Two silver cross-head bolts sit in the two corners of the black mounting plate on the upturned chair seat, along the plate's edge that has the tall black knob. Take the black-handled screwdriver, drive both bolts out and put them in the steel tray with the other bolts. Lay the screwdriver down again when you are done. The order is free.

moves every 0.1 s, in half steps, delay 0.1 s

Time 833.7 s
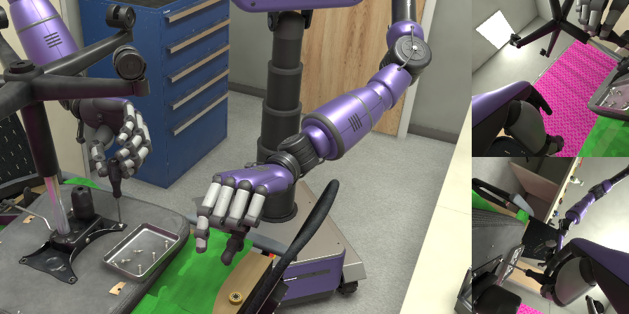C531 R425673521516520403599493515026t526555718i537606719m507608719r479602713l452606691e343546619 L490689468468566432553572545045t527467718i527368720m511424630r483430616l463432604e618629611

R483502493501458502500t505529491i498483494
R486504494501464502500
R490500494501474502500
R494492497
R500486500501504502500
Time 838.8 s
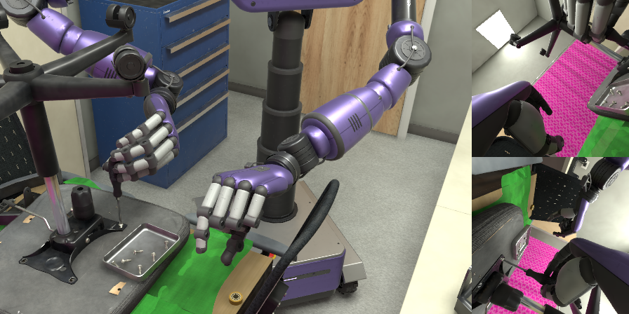C531 R427673521441520422578493438026t525555718i536607719m507608719r479602713l452606691e344590621 L490689467468566432553572545045t527467718i527368720m511424630r483430616l463432604e618629611

R479502507502456499500
R479502507503452501500
R478502505501452502500
R476502502501452502500
R475502500503452501500
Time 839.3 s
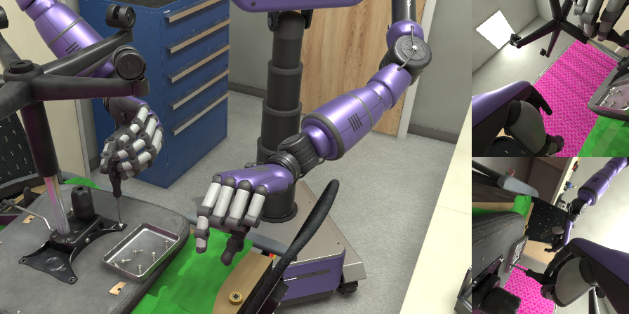C531 R426673521482520404598492480026t525556718i536607719m507608719r479602713l452606691e341556621 L490689467468566432553572545045t527467718i527368720m511424630r483430616l463432604e618629611

R476502497504452503500
R477502494502454504500
R478502493501456502500
R478502493501456502500
R480502492499456503500
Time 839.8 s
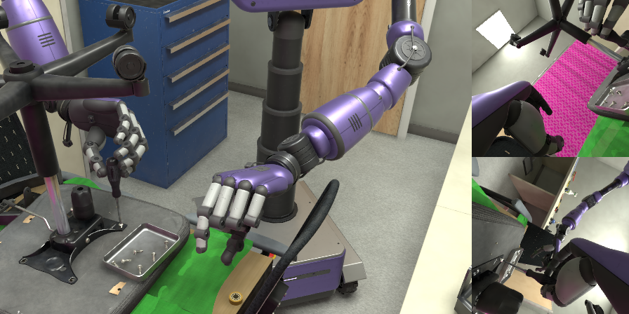C531 R424673521527521406596492526026t525556718i536607719m507608719r479602713l452606691e343546619 L490689468468566432553572545045t527467718i527368720m511424630r483430616l463432604e618629611

R484502491499462503500
R489502492499472503500
R493494495499488503500
R498486501501502502500
R505484504499514503500
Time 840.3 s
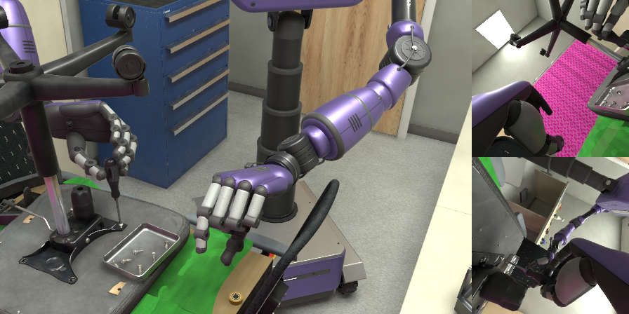C531 R422672520548521415588493548026t525556718i536607719m507608719r479602713l452606691e343548618 L490689467468566432553572545045t527467718i527368720m511424630r483430616l463432604e618629611

R508488507499524503500
R512494510498536501500
R515496510499544498500
R518496513499548498500
R520496512499548498500
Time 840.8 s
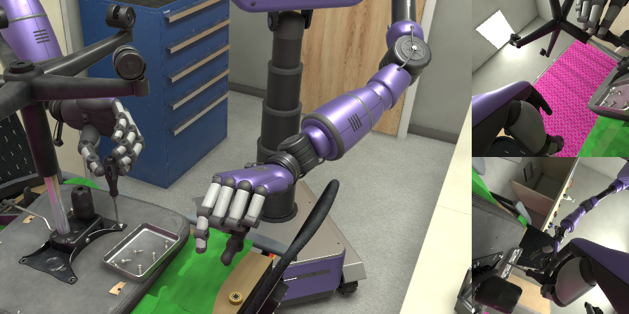C531 R423671519515521403599494514026t525556718i536607719m507608719r479602713l452606691e343543620 L490689467468566432553572545045t527467718i527368720m511424630r483430616l463432604e618629611

R519498510500546500500
R520496508499546498500
R522496507499546498500
R521496505499546498500
R519498501499544498500
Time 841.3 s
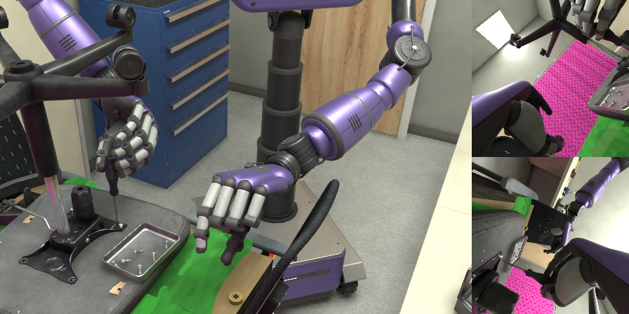C531 R425671520469521407594494467026t525556718i536607719m507608719r479602713l452606691e341559621 L490689467468566432553572545045t527467718i527368720m511424630r483430616l463432604e618629611

R518498500499542498500
R517498498497542499500
R516496496497542499500
R515498494497540499500e541652476
R515496494497540499500e553646467
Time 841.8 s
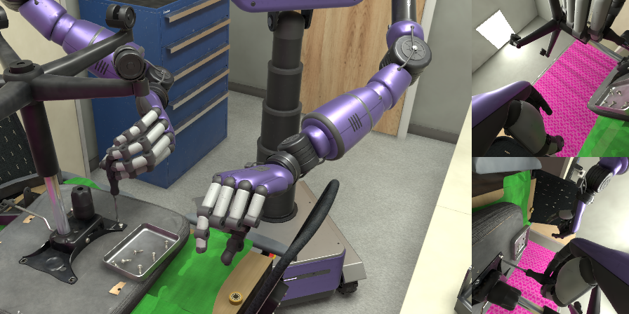C531 R426671520434522428573495432026t525556718i536607719m507608719r479602713l452606691e345594619 L490689468468566432553572545045t527467718i527368720m511424630r483430616l463432604e618629611

R514496492497540499500
R512498493498538501500t503528491i500482494
R511502494498534501500
R508502498498522501500
R503502501
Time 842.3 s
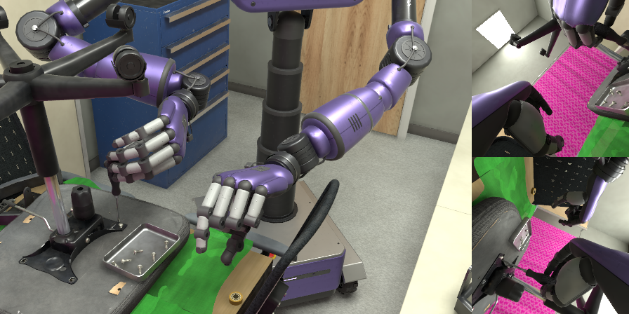C531 R427672520415522453547495412026t526556718i537607719m507608719r479602713l452606691e360623612 L490689467468566432553572545045t527467718i527368720m511424630r483430616l463432604e618629611

R499500503
hold
R499498503497498499500
hold
R499498503
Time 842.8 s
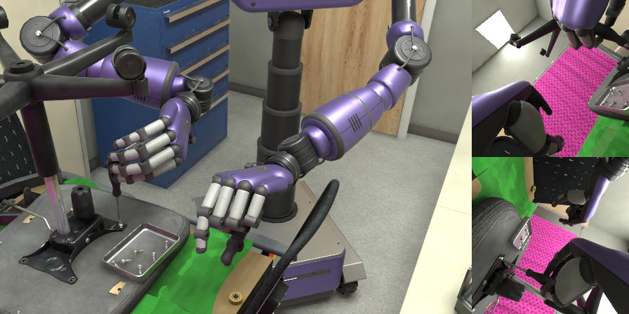C531 R427672520415522452548494412026t526556718i537607719m507608719r479602713l452606691e360623613 L490689467468566432553572545045t527467718i527368720m511424630r483430616l463432604e618629611

hold
R502498499
R504496500
hold
hold
